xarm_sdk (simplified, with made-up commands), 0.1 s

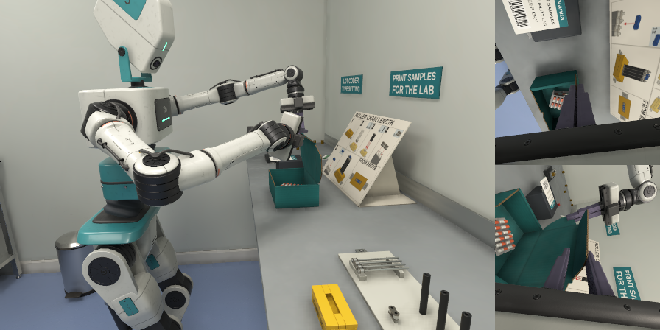R 587 -59 226, 46 87 -16, 33 0 94, 30. L 626 152 176, 6 -24 -97, 100 1 6, 2. Base. Camera 402 -1039 389, 1 97 -24, 100 -2 -4
right.set_servo_cartesian([587.4, -59.0, 225.8, 99.9, -16.8, 149.6])
right.set_gripper_position(202)
left.set_servo_cartesian([625.7, 151.6, 176.5, 176.4, 13.8, 89.6])
left.set_gripper_position(14)
base.move(0.0, 0.0, 0.0)

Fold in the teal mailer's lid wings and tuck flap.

right.set_servo_cartesian([578.0, -97.1, 246.4, 111.4, -30.6, 144.1])
left.set_servo_cartesian([625.7, 151.3, 176.8, 176.4, 14.1, 89.5])
left.set_gripper_position(18)
base.move(0.1, 0.0, 0.0)
